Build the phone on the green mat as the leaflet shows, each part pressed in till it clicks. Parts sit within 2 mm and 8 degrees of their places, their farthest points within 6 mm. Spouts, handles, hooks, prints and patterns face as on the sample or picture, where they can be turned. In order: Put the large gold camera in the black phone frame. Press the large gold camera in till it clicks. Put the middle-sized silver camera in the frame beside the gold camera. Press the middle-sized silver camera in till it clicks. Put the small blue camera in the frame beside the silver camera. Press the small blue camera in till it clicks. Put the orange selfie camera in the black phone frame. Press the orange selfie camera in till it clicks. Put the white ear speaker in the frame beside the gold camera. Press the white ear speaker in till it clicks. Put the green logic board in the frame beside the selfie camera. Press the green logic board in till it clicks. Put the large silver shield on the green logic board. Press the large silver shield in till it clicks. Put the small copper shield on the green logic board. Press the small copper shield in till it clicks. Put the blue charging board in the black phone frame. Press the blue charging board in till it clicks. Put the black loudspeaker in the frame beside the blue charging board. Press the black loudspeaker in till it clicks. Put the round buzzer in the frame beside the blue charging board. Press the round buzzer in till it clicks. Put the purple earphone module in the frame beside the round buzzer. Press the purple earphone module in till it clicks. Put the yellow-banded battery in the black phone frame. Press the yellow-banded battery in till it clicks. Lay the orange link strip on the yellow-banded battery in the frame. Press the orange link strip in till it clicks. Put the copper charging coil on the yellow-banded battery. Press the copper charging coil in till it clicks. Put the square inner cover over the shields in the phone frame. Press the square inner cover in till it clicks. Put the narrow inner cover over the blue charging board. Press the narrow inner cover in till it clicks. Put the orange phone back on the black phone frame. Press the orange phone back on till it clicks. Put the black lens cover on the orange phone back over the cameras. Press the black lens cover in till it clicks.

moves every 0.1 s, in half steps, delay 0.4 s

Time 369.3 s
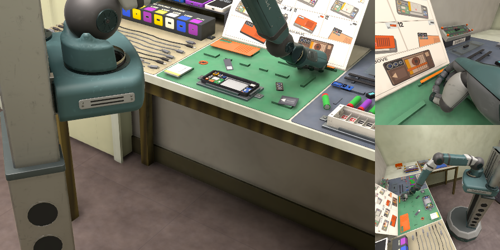C531 R589693656504575566600499494000t518536606i519553608m506544570e514588585

R479496485
R484504489498498500500t500503499i500497499m500500501
R491506495488492500500
R498502500476484500500
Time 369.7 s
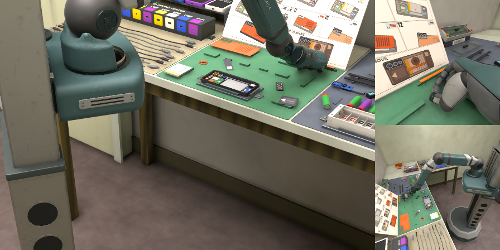C531 R588693655504575566600499494000t518536606i519553608m506544566e514587585

R500498502469480499500
R502498502469478499500
R502498502471476497500
R502498502473476495500
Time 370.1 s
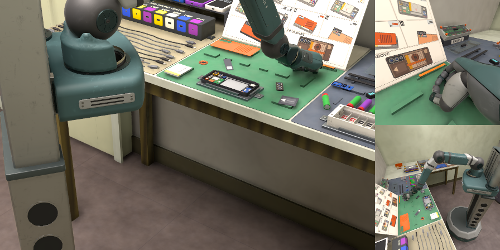C531 R585693652503577564600499497000t518536606i519554608m506544566e513584584

R500500502474474492500
R500500502476474492500
R500500502476474492500
R501500504478472492500m500500501
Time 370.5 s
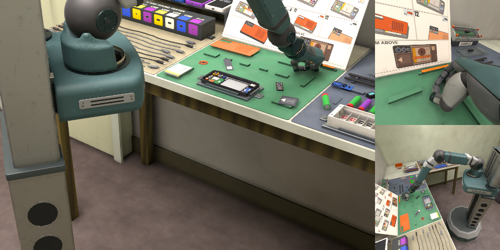C531 R585693652495589546599499512000t518536606i519554609m506544566e513583584

R499500504478472490500
R498500502480472487500
R500500502482472487500
R500500502482472487500
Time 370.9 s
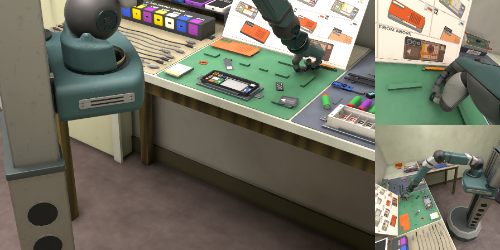C531 R585693651493596528595497531000t518536606i519554609m506544566e513583585

R501500504482470487500
R498500502481470485500
R498500502483470485500
R500500502483472485500
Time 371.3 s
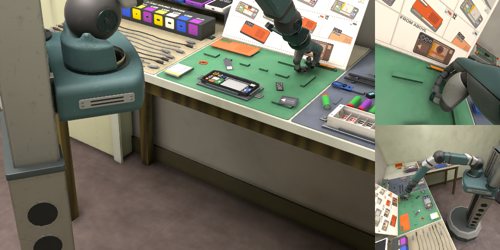C531 R585693651497599513586496550000t518536606i519554609m506544567e512584585

R500500502483472485500
R498500502485474484500t500502499i501498498
R498500500490482490500t500501500i500499500
Rt500499500i500501500
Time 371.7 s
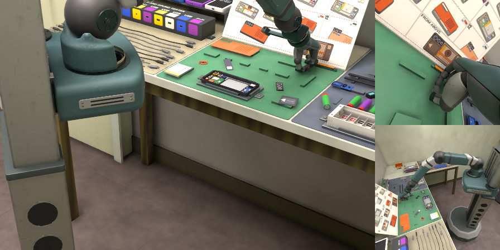C531 R585693651506600499573496568000t518536606i519554609m506544567e512584586

R500500500500500500500t500496500i499503500
Rt500494502i499506500
Rt500497500i499507500m500500502
Rm500499504
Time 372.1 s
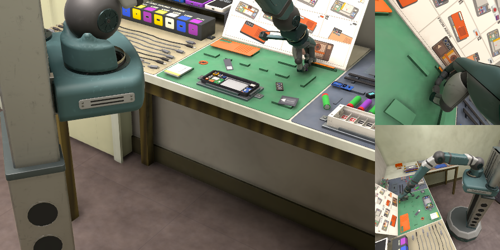C531 R586693651517598491559497581000t518536606i519554608m506544567e511584587

Rt500501499i500502499m500498504
Rm500499504
hold
hold
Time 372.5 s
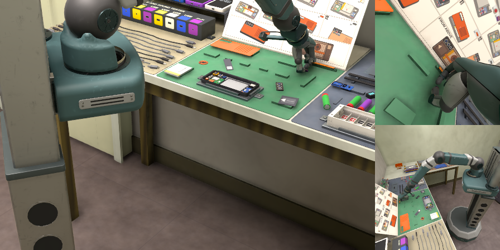C531 R586693651517598491559497581005t518532607i518559608m506544567e511584587

R503498495m500501502
R507498491500502500500t500505500i500495500
hold
R503500495i501495500
Ri501495500
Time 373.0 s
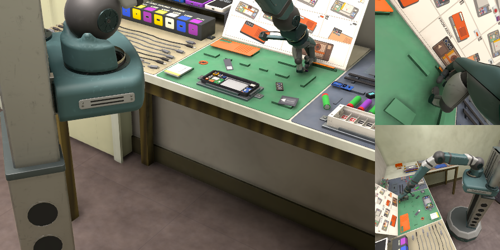C531 R586693651517598491559497581004t518533606i518561608m506542572e511584587

Ri501495500
Rt500501500i500495500
Rt500499499i500499499
Rt501502497i501498497m500500497
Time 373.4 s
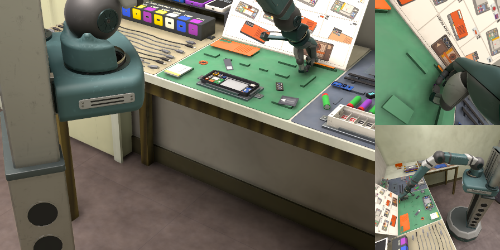C531 R586693650517598491560497580000t518537606i518557608m506543574e512584586

Ri501498497
Rt500504498i500496498m500500497
Rt500504499i500496499m500500497
Rm500500497
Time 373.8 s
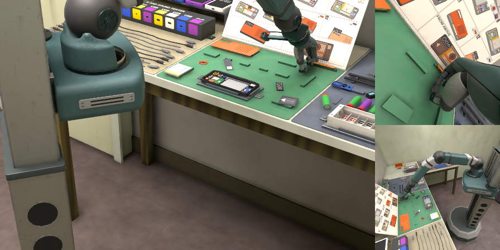C531 R587692650517598491560497580000t517536607i519554609m506543574e512584586

Rm500500497
R500498500m500500497
R500494500
R498488500m500501498
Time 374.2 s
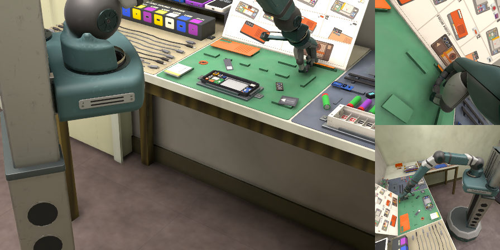C531 R586693650517598491560497580000t517536606i519554608m506543570e512584586

R493478497
R491472495
R493480495
hold
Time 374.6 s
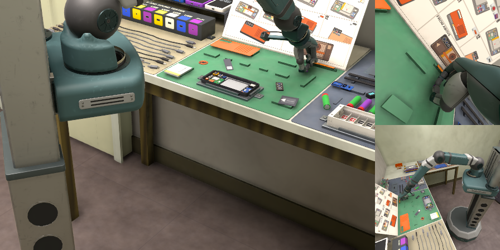C531 R587692650517598491560497580000t517536606i519553608m506543566e512584586

hold
hold
R481490483498500502500
R459482464497500505500
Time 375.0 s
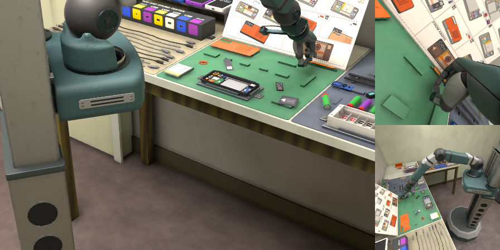C531 R585688649517598491560497580000t517536606i519553608m506544565e510579586

R440482447495500507500
R428494437493500507500
R426500434493500507500
R426500434493502509500
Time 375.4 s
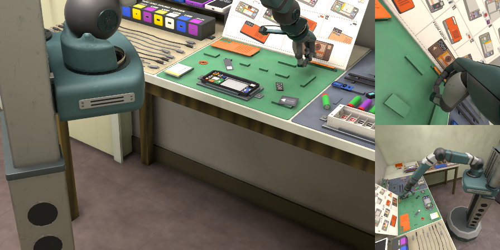C531 R584687648516598491560498580000t517536606i519553608m506544565e510577585

R426500434493502509500
R423500432493502509500
R424500434493500509500
R426500434491500510500
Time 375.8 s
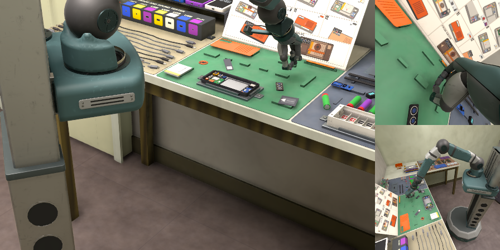C531 R570685636512598487560503580000t517536606i519553608m506544565e506564582

R426500434491502510500
R430502437493502509500
R445510453
R467518471497500505500
